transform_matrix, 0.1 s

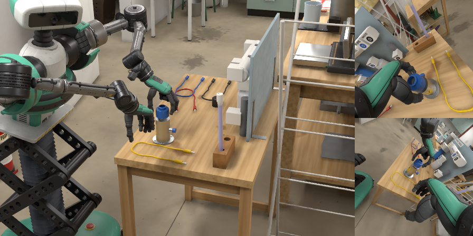R 437 -69 918, 1 -1 -100, 12 99 -1, 59, tips 15 10 124, 21 84 125, 4 84 125, -12 85 122, -27 84 111. L 435 170 890, 0 -2 -100, -98 -18 0, 62, tips 15 -9 125, 23 -85 126, 6 -86 126, -10 -41 61, -22 -40 55. Base. Camera 1074 -1441 1760, -30 83 -46, 94 33 -2
right matrix: -0.993 0.116 0.005 0.437 0.116 0.993 -0.008 -0.069 -0.006 -0.007 -1.000 0.918; gripper: 0.059; thumb: 0.015 0.010 0.124; index: 0.021 0.084 0.125; middle: 0.004 0.084 0.125; ring: -0.012 0.085 0.122; little: -0.027 0.084 0.111
left matrix: 0.181 -0.983 0.002 0.435 -0.983 -0.181 -0.016 0.170 0.016 0.001 -1.000 0.890; gripper: 0.062; thumb: 0.015 -0.009 0.125; index: 0.023 -0.085 0.126; middle: 0.006 -0.086 0.126; ring: -0.010 -0.041 0.061; little: -0.022 -0.040 0.055
base: 0.000 0.000 0.000

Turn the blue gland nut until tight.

right matrix: -0.993 0.117 0.005 0.437 0.116 0.993 -0.007 -0.070 -0.006 -0.006 -1.000 0.918; ring: -0.012 0.086 0.122; little: -0.028 0.088 0.110
left matrix: 0.598 -0.801 0.007 0.436 -0.801 -0.598 -0.004 0.170 0.008 -0.003 -1.000 0.890; gripper: 0.060; index: 0.024 -0.085 0.126; middle: 0.007 -0.084 0.126; ring: -0.010 -0.041 0.065; little: -0.022 -0.040 0.057
